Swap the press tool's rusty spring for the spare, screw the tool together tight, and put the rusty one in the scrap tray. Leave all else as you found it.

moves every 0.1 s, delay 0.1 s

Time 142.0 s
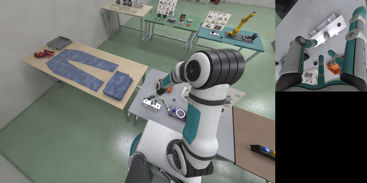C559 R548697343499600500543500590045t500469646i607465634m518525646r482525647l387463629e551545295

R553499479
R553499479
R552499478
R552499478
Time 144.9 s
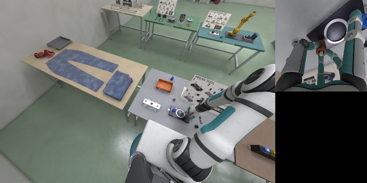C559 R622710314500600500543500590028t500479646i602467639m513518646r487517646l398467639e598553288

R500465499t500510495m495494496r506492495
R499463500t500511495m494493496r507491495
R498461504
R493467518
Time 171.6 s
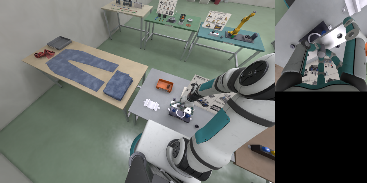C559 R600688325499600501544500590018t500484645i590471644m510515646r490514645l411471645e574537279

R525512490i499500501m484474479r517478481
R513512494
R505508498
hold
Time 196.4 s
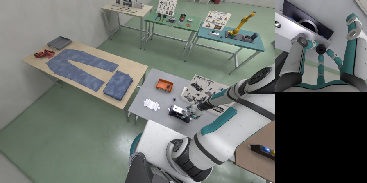C559 R623705315501600500573499432037t500473646i599468640m515521646r484521646l400468639e595549285

R500500499500448501500i508497493m501501501r500501501l493498494
R500500499500448500500
R500499499501447500500i503499497l498499498
R500499499501447500500l497499497
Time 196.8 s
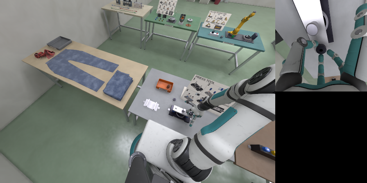C559 R623705315500600500600500502038t500473646i611464631m516522647r484522647l390464632e595549285

R500499499500448500500
R499499499500448500500
R499499499500448500500
R500500498500448500500
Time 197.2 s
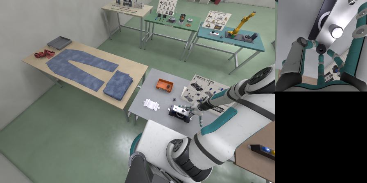C559 R623705315500600500570500571039t500473646i612464629m516522647r484522647l389464631e595549284

R500500499500447500500
R500499499500447500500
R500499499500448500500
R500499499500448500500
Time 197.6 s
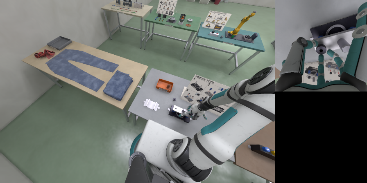C559 R623705315500600500500500600039t500473646i612464629m516522647r484522647l389464631e596549284

R500499499500448500500
R500499499500448500500
R500499499500447500500
R500500499500446500500
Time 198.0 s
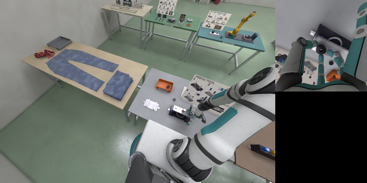C559 R623705315500600500431500572038t500473646i612464629m516522647r484522647l389464631e596549284

R500500499500446500500
R500500499501446500500
R500500499501446500500m499499500r501499500l499499498
R500500499500450500500t500503501m497497500r503496500
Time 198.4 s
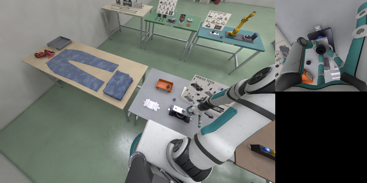C559 R623705315500600500400500501038t500473646i612464629m516522647r484522647l389464631e596549284

R499501499500457500500t500504501m497495500r503496500
R500501499500472500500t500505500m497495500r503495500
R500500499500488500500t500502499m499498499r501498499
Rt500506497i499500501m497496497r504495497l497499497
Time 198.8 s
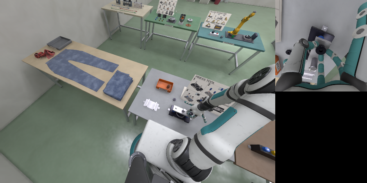C559 R623706315500600499417499444030t500476647i612464629m513518647r486518647l391464633e596550285

Rt500510495i497501503m494493495r507492495l500501500
Rt500513494i495502505m493491495r508490494l503501503
R500499499500509500500t500508496i494502505m495494497r506493496l505502504
R500499499500524500500i494502505l504501503
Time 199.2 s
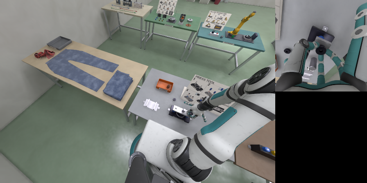C559 R623706315500600499419499442027t500478646i610464631m512517646r487517647l394466635e596550285

R500499499500538500500i494502505l504501503
R500499499500548500500t500508496i494502504l505502503
R500499498500553500500t500510495i494502504m493492495r506491495
R500499498500555499500t500511494i494502504r507490494
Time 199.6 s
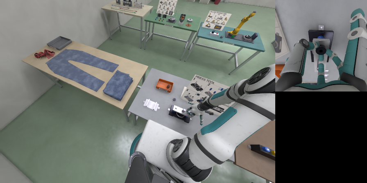C559 R623706315499600500401499488027t500478646i603467637m513517646r487518647l399467639e596550285

R500499499500555499500i493502504l505501503
R500499499500553500500i493502504l506502503
R500499498500552500500i493502504
R500499498500553500500t500511495i494502503
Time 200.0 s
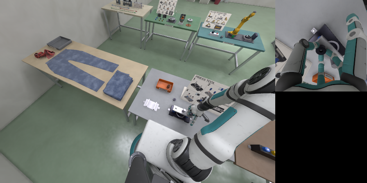C559 R623706315500600500422500563027t500479646i595469642m513517646r487518646l405469642e596550285

R500499499500553500500l504501502
R500499498500552500500
R500499498500552500500
R500499498500552500500
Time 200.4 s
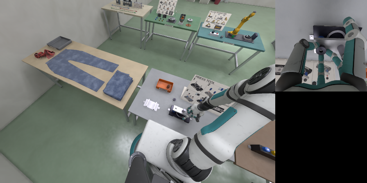C559 R623706315500600500488500599027t500479646i589471645m513517646r488518646l410471645e596550285

R500499498500552500500
R500499499500553500500m492492495
R500499499500553500500
R500499498500552500500
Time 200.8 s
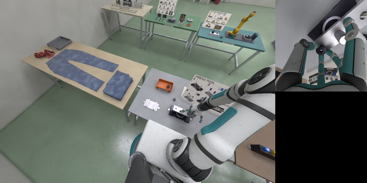C559 R623706315500600500561500580027t500479646i589471645m513517646r488518646l411471645e596550285

R500499498500552500500
R500499499500553500500
R500499499500553500500
R500499498500552500500
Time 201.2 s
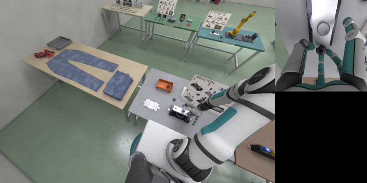C559 R623706315500600500599500515027t500479646i589471645m513517646r488518646l411471645e596550285

R500499498500552500500
R500499499500553500500
R500499499500553500500
R500499499500552500500
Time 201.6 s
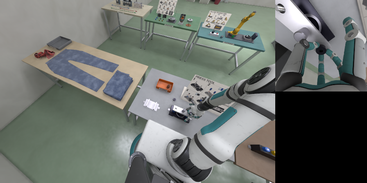C559 R623706315500600500581500441026t500479646i589471645m513517646r488517646l411471645e596550285

R500499499500552500500
R500499499500553500500
R500499499500553500500
R500499499500550499500t500507497m494495497r505493497
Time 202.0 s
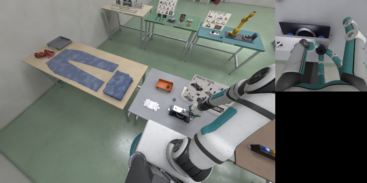C559 R623706315500600500517500401026t500479646i589471645m513517646r488517646l411471645e596550285

R500499499500544499500t500502499m499499499r501498499
R500499499500530500500t500499500m501500500r500501500
R500498499500501500500m501500500
R500497499500474500500t500499500m500501500
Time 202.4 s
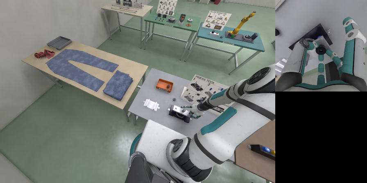C559 R623706315500600500457500410029t500477647i589471645m513517646r487518647l411471645e596550285

R500497499500458500500m500501500r499500500
R500497499500450500500t500497500m502503500r498502500
R500498499500448500500
R500499499500448500500i502499499l498500499
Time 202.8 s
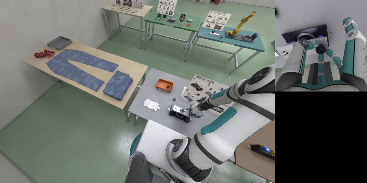C559 R623705315500600499508499400032t500476647i589471645m514519647r486519647l411471645e595549285

R500499499500448500500i511496494r499502500l488496493
R500499499500447501500i513496492m501501500l482494489
R500499499500447501500i513496492l482494488
R500499498501448500500t500499500i512496492m500501500l488496491
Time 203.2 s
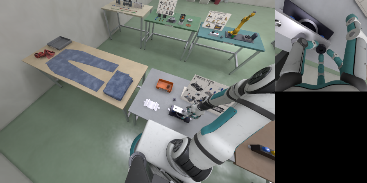C559 R623705315500600499576499435036t500474647i597468641m516521647r485521647l401468640e595549285

R500499499501448500500i509497493l493498494
R500499499500448500500i507498494l496499496
R500500499500448500500
R500500499500447500500
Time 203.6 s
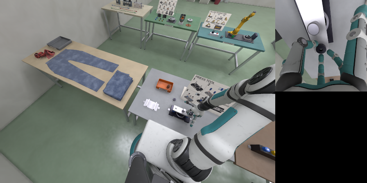C559 R623705315500600500600500506038t500473647i608465633m516522647r484522647l389464631e595549284

R499499499500447500500
R499499499500448500500l499500499
R500499499500448500500
R500500499500448500500
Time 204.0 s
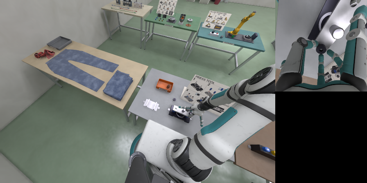C559 R623705315500600500567500574038t500473647i608465633m516522647r484522647l388464629e595549284

R500499499500448500500
R500499499500448500500
R500499499500447500500
R500500499500447500500
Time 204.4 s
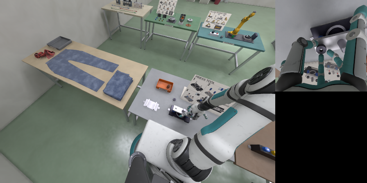C559 R623705315500600500497500600038t500473647i608465633m516522647r484522647l387464629e596549284

R500499499500448500500
R500499499500448500500
R500499499500447500500
R500499499500446500500
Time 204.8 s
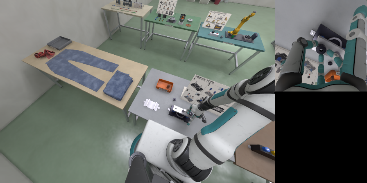C559 R623705315500600500428500569038t500473647i608465633m515522647r484522647l387464629e596549284

R500500499501446500500
R500500499501446500500
R500501499500446500500t500501500i504498496m500499500r501499500
R500501499500451500500t500505500m498496500r503496500
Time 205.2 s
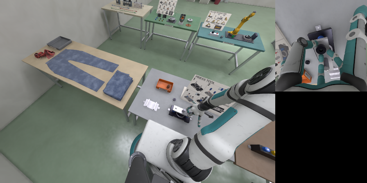C559 R623705315500600500400500497038t500473647i608465633m515522647r484522647l387464629e596549284

R499502499500460500500m497496500r503496500
R500501499500475500500t500505500m497496500r503495500
R500500499500490500500t500502499m499498499r502497499l500500501
Rt500507496i501500499m497495497r504495496l502500502
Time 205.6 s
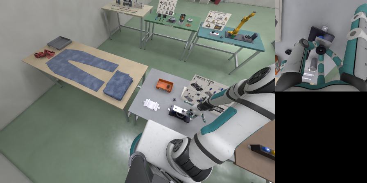C559 R623706315500600499418499443030t500477647i610464632m513518647r486518647l387464629e596550285

Rt500511494i498501502m494492495r507491494l505501505
R500499499500501500500t500512494i495502505m494492495r508491494l506502505
R500499499500512500500i494502505m494492495l506502505
R500499498500527500500i494502505l506502505
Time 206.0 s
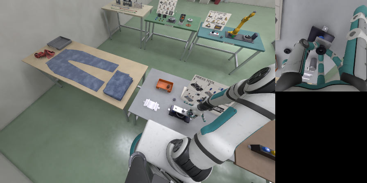C559 R623706315500600499419499442027t500479646i607465634m513517646r487517646l391464632e596550285

R500499498500541500500t500510495i495502504m494493496r506492495l506502505
R500499498500550500500t500511495r507491495l506502504
R500499499500553500500m493493496l506502504
R500499499500554500500t500511494l505502503
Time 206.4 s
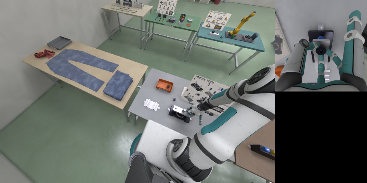C559 R623706315499600500400499492027t500479646i601467639m513517646r487518646l398467638e596550285

R500499498500554500500l506502504
R500499498500554499500
R500499499500553500500i499500500m493492495r507490494l505501503
R500499499500552500500
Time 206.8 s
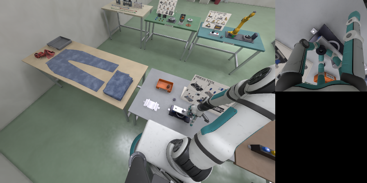C559 R623706315500600500425500566027t500479645i600468640m513517646r487518647l405469643e596550285

R500499499500552500500
R500499499500553500500t500510495i496501502
R500499499500553500500i494502503m492492495
R500499499500552500500
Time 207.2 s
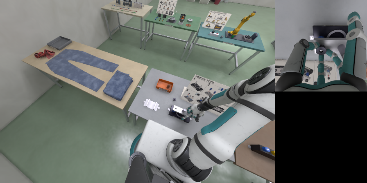C559 R623706315500600500492499600027t500479646i598468640m513517646r488518646l407470644e596550285

R500499499500552500500i495502503
R500499499500553500500i495502502m492493495
R500499499500553500500
R500499499500552500500
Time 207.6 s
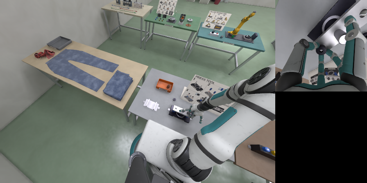C559 R623706315500600500564500577027t500479646i592470644m513517646r488518646l407470644e596550285

R500499499500552500500
R500499499500553500500
R500499499500553500500
R500499499500552500500
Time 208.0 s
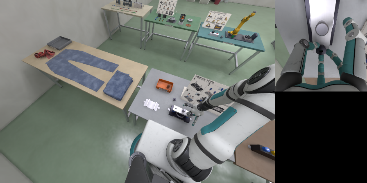C559 R623706315500600500599500511027t500479646i589471645m513517646r487517646l407470644e596550285

R500499498500552500500
R500499498500553500500
R500499499500553500500
R500499499500552500500
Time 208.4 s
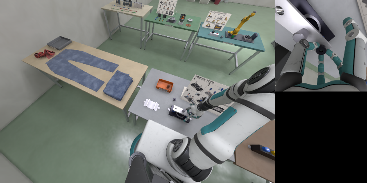C559 R623706315500600500579500438027t500479646i589471645m513517646r488517646l407470644e596550285

R500499498500552500500
R500499498500553500500
R500499499500553500500
R500499499500549500500t500506497m495496497r504495497
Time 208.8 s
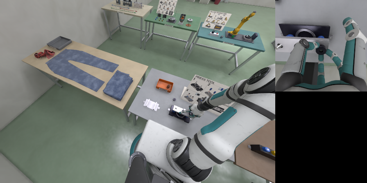C559 R623706315500600500513500401027t500479646i589471645m513517646r487517646l407470644e596550285

R500499498500543499500t500501500m499500500r500499500
R500499499500532499500t500499500m500501500r500501500
R500499499500516500500m501501500r500501500
Rt500499500m501501500
